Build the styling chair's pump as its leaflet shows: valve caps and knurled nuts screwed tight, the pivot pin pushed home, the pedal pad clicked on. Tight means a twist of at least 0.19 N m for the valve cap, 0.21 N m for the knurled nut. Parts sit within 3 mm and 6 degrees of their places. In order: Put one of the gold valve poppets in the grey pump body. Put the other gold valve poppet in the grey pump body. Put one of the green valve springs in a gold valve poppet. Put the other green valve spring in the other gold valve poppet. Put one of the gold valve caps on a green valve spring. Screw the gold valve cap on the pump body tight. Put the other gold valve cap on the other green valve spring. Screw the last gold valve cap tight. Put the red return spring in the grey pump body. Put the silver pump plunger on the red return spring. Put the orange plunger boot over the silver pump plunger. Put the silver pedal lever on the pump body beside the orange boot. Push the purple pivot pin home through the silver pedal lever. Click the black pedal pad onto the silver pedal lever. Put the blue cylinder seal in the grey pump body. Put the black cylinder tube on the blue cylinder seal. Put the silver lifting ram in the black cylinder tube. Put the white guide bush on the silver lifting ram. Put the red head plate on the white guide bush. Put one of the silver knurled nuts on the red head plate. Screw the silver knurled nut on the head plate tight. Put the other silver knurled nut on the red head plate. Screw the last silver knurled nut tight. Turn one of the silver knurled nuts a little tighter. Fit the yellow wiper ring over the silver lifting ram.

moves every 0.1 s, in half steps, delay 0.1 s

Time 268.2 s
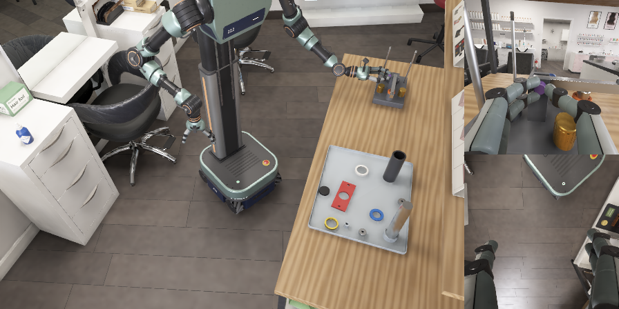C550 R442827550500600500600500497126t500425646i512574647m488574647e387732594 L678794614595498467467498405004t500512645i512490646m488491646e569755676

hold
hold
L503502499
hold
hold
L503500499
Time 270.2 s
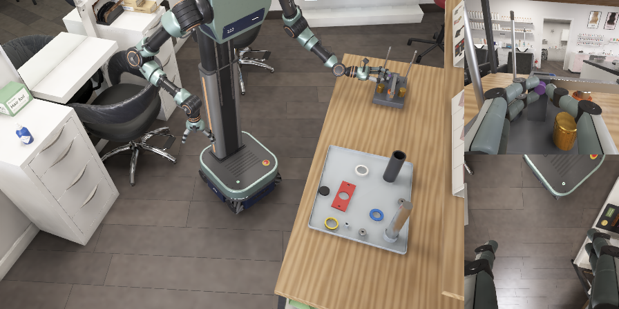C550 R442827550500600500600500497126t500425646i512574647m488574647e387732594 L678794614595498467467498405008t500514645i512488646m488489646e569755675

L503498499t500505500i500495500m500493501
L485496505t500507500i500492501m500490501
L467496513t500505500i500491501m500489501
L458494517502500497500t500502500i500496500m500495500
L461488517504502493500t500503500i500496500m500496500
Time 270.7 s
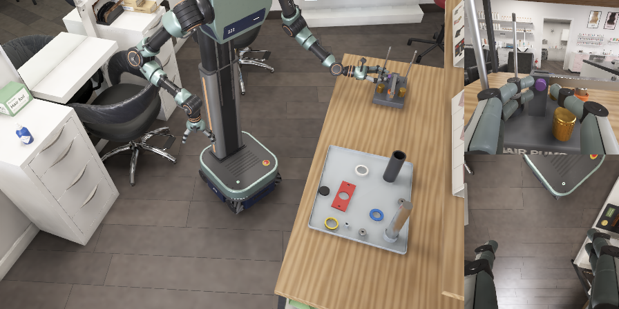C550 R443827550500600500600500497126t500425646i512574647m488574647e387732594 L674794615595498467467499405024t500521645i512480647m488480646e567755678

L475478511514504480500t500511500i500489500m500490500
L490466506526506467500t500512500i500488500m500489500
L501454503536508454500
L503442502543510444500
L503438502546510439500
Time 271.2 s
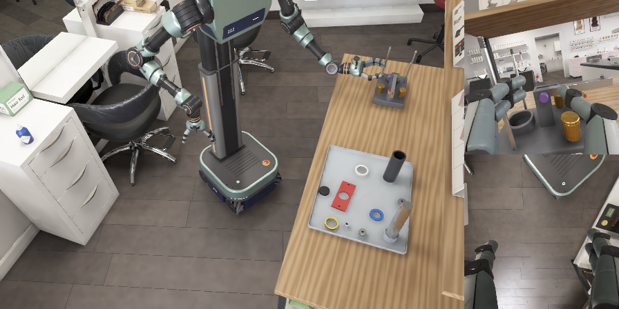C550 R442827550500600500600500497126t500425646i512574647m488574647e387732594 L670785617590480460467529410047t500533645i512468647m488469646e565754683

L503434502546510436500
L503434502541510436500
L503432502542508434500
L506432501540508433500
L506432501539508432500
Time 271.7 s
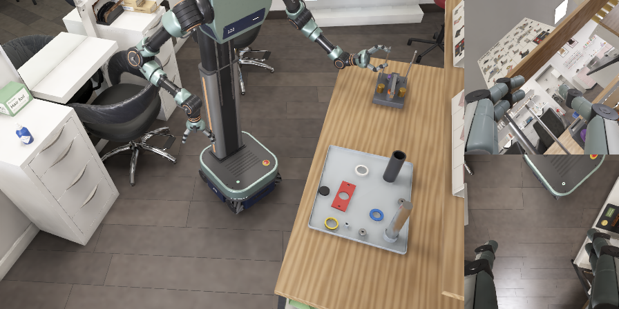C550 R443827550500600500600500497126t500425646i512574647m488574647e387732594 L670767617565454439493576435048t500533645i512467647m488468646e575749685

L506432501537508431500
L505432503534508432500
L505428503533510429500
L506426501533510429500
L504428500533510431500
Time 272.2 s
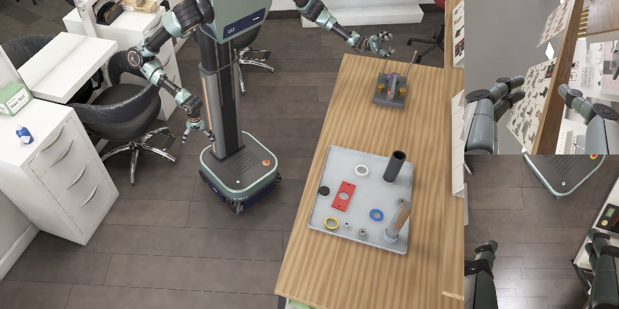C550 R443827550500600500600500497126t500425646i512574647m488574647e387732594 L671749617526449418542582462048t500533645i512467647m488468646e589740686

L502432497531512430500
L498442487529514429500
L494452474529516429500
L487470458529516429500
L481486448529518429500
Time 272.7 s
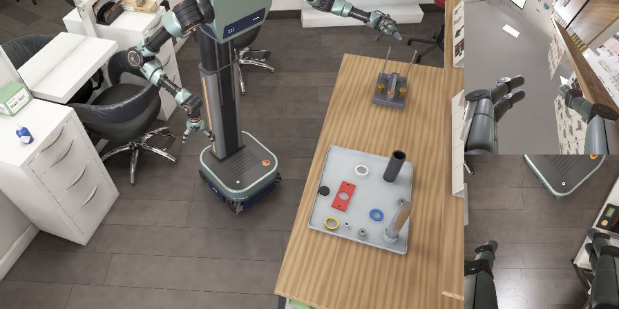C550 R443827550500600500600500497126t500425646i512574647m488574647e387732594 L670734613487470405583548473048t500533645i512467647m488468646e603727683

L481508452530520432500
L486524464532522433500
L491544479533524431500
L496558491533526431500
L498566496533528434500
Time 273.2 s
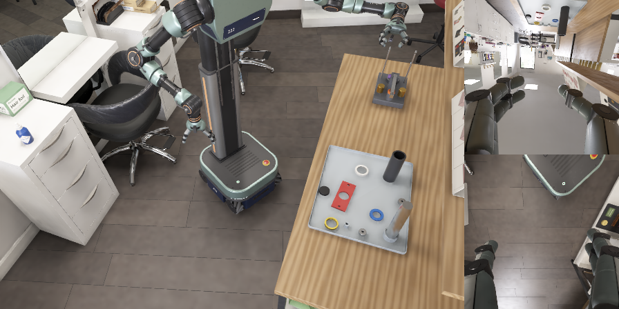C550 R443827550500600500600500497126t500425646i512574647m488574647e387732594 L667742603462514408592498462048t500533645i512467647m488468646e611721672

L498568499537528436500
L497570498538530437500
L497572498540532438500
L497572498543532441500
L495574497546532443500
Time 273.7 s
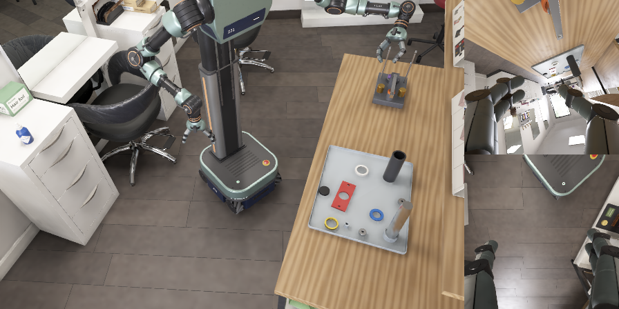C550 R443827550500600500600500497126t500425646i512574647m488574647e387732594 L667762603463565434566468432048t500533645i512467647m488468646e613720665

L496576495549530447500
L495576497549530450500
L496576495551528455500
L496576495553526459500
L496560495544520468500
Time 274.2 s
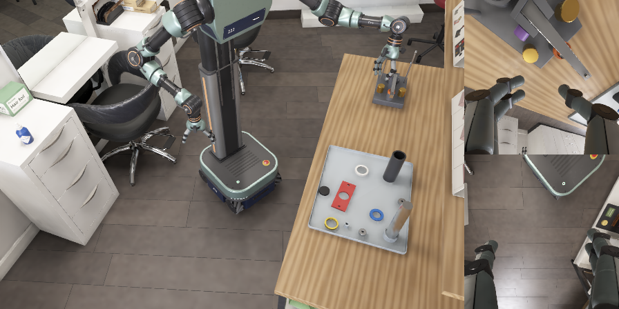C550 R443827550500600500600500497126t500425646i512574647m488574647e387732594 L666785603488597480530484406048t500533645i512467647m488468646e606730657

L495542497532514477500
L496520502519506488500
L498504503
hold
hold
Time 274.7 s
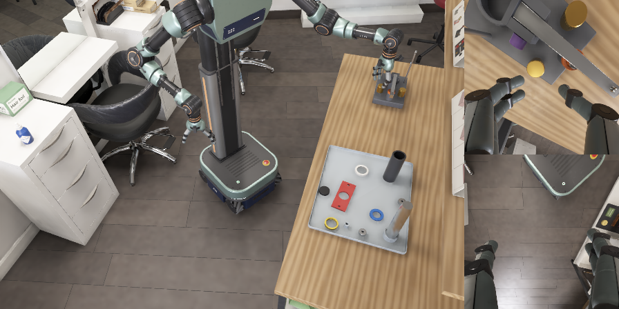C550 R443827550500600500600500497126t500425646i512574647m488574647e387732594 L666793603501600501520500402048t500533645i512467647m488468646e601736648

hold
B503495494
B508486484
B514476472
L493496492 B519466461
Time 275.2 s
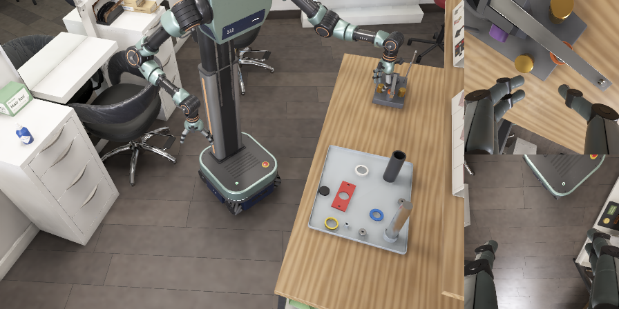C550 R439827549500600499600500494126t500425646i512574647m488574647e385732593 L664793594500600500518500402048t500533645i512467647m488468646e600736643

B524457451
B526451444
B529445437
B530442434
B531442433
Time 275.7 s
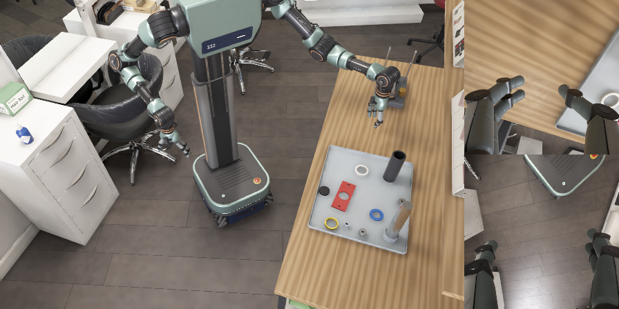C550 R410827533500600500597500474126t500425646i512574647m488574647e368732588 L639793532501600500497500400048t500533645i512467647m488468646e588736597

B531441432
B529444436
B527447439
B524454447
B521463456
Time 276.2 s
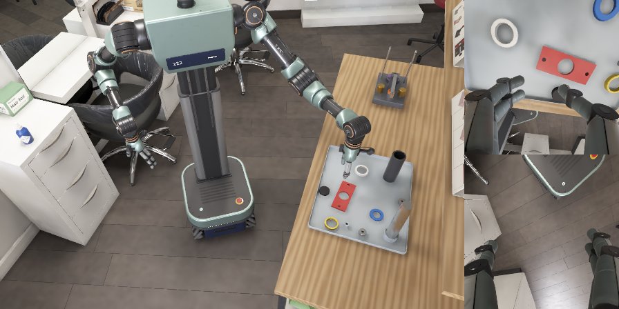C550 R371827523500600500587500451126t500425646i512574647m488574647e344732588 L594793467501600500474501404048t500533645i512467647m488468646e560736543

B517471466
B511480476
B506490487
hold
hold
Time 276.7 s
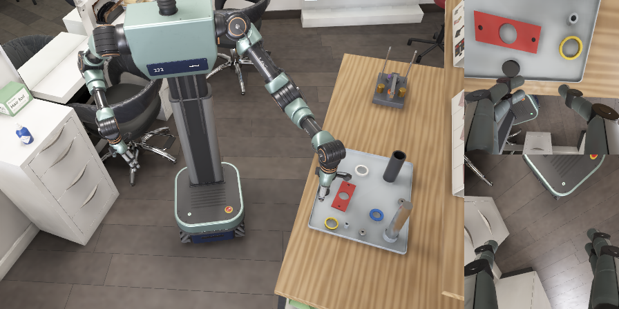C550 R356827523500600500582500443126t500425646i512574647m488574647e333732590 L572793446501600500464501407048t500533645i512467647m488468646e543736520

hold
hold
hold
hold
hold
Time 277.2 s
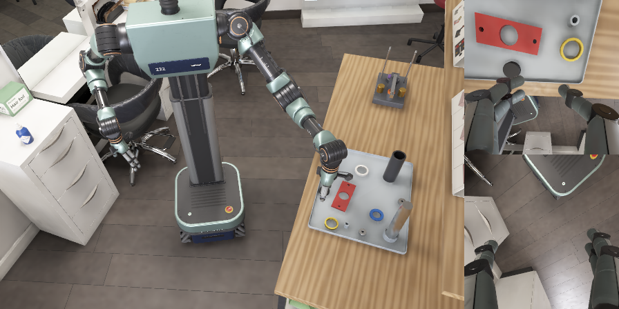C550 R356827523500600500582500443126t500425646i512574647m488574647e333732589 L573793446501600500464500407048t500533645i512467647m488468646e543736520

hold
L501500505
L504508514
L507520525
L513534542
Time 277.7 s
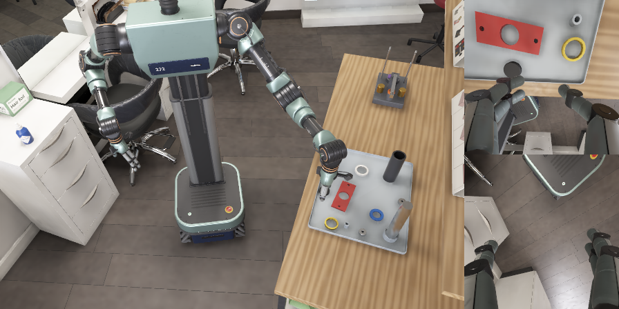C550 R356827523500600500582500443126t500425646i512574647m488574647e333732589 L574794448501600500464500407048t500533645i512467647m488468646e543736521

L519542552
L520548558499500502500
L521546556
L515536546
L508524530
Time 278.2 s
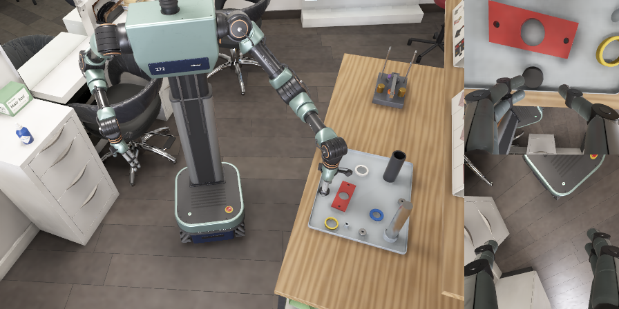C550 R357827523500600500582500443126t500425646i512574647m488574647e333732589 L579806461500600500465500406048t500533645i512467647m488468646e547740533

L503512515
hold
hold
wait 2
L500498504
hold
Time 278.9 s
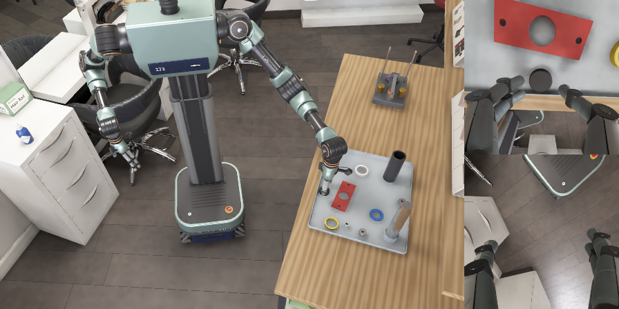C550 R356827523500600500582500443126t500425646i512574647m488574647e333732589 L579809463500600500465500407048t500533645i512467647m488468646e548740536

hold
hold
L497514501
L498528499502500501500
L498532499
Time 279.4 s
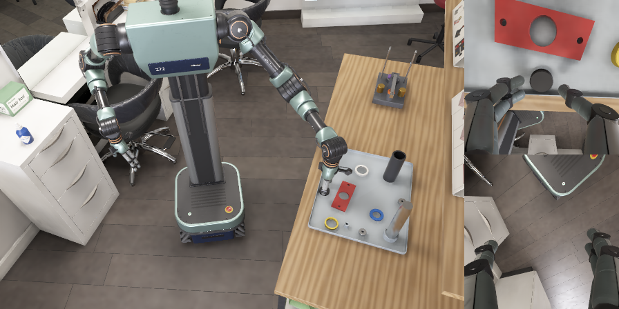C550 R356827523500600500582500443126t500425646i512574647m488574647e333732589 L579810464500600500464500407048t500533645i512467647m488468646e548740536

L498528499t500496500i500504500m500504500
L499518502t500489500i500512500m500511500
Lt500495499i500504499m500504499
Lt500498500i500502500m500502500
Lt500497499i500502499m500502499
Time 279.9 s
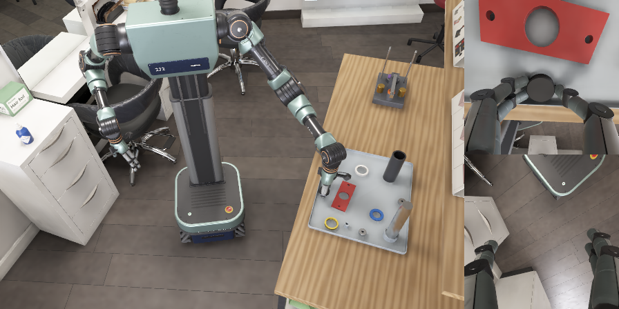C550 R356827523500600500582500443126t500425646i512574647m488574647e333732589 L579816463500600501464500407036t500527645i512474647m488474646e545741533

Lt500488497i500510498m500509498
Lt500480494i500516496m500515496
L499496502t500479492i500517495m500517495
L499480502
L498460503500504500500t500480492i500517495
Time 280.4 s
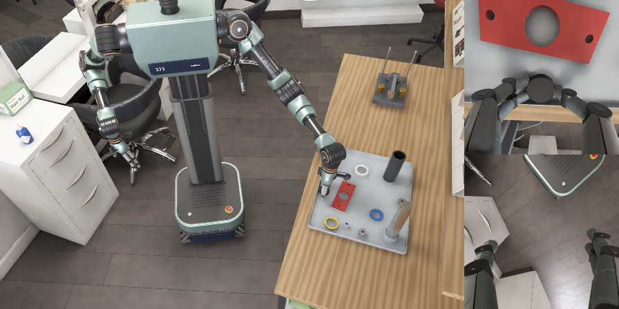C550 R356827523500600500582500443126t500425646i512574647m488574647e333732589 L579816463500600501464500407032t500524645i512475646m488476646e545741533

L496450507498520499500t500480493
L494444510500540500500
L491436516500560500500
L490424517500570500500
L489420519502576501500
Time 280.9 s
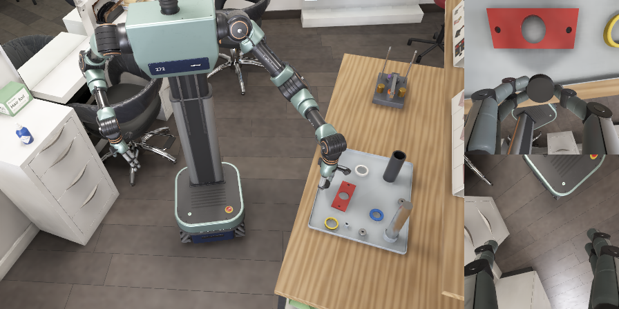C550 R356827523500600500582500443126t500425646i512574647m488574647e333732589 L578803465500600500441500419031t500524645i512475646m488476646e550739539

L490420517502576501500
L490424517500574500500
L488428516500570500500
L490442513501554503500
L494458510501538503500
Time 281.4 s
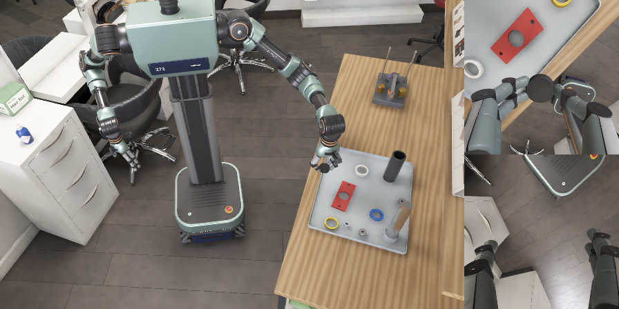C550 R357827523500600500582500443126t500425646i512574647m488574647e333732589 L575783469501600500403501476031t500524645i512475646m488476646e559732547

L497478505500520500500
hold
hold
L499498502
hold
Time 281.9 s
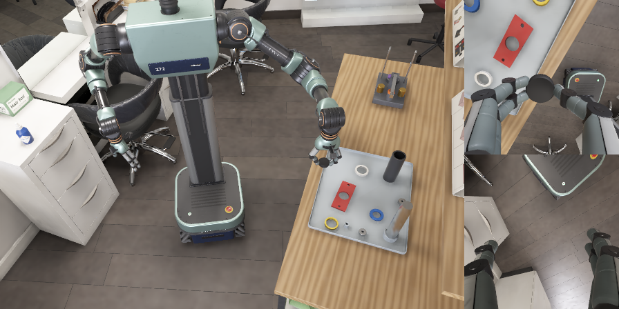C550 R357827523500600500582500443126t500425646i512574647m488574647e333732589 L575778470500600500400500494031t500524645i512475646m488476646e562729548

B500506507
B501517519
B502530533
B502541545
L514506503501500503500 B502551556
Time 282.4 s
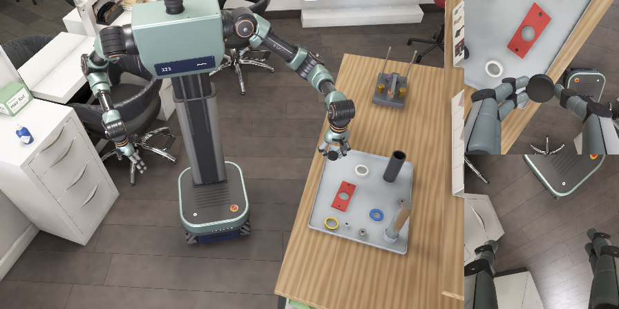C550 R368828517501600500586500449126t500425646i512574647m488574647e339732584 L588777481501600500401501487031t500524645i512475646m488476646e569729555

B501557563
B501563570
B501565573
B501564573
B500562570
